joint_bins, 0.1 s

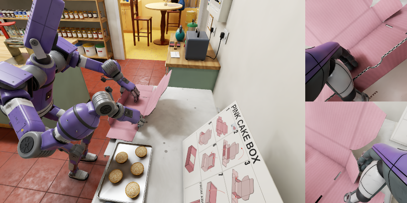R joints 96 42 -39 90 72 -84 35, 605 -167 57, -21 38 -90, 98 16 -16, 63, tips 15 8 124, 20 86 125, 4 86 125, -12 87 122. L joints 88 26 -48 118 34 -100 48, 539 48 15, 4 -1 -100, -98 20 -4, 66, tips 15 -4 124, 21 -85 125, 4 -85 124, -12 -80 122. Torso joints 295. Base. Camera 778 -663 593, -10 77 -63, 99 13 0

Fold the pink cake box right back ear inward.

125 127 123 148 103 132 152 167 128 128 128 128 128 128 128 128 128 128 128 128 128 128 128 128 128 128 128 172 128 128 128 128 128 128 128 128 128 128 128 128 128 128 128 128
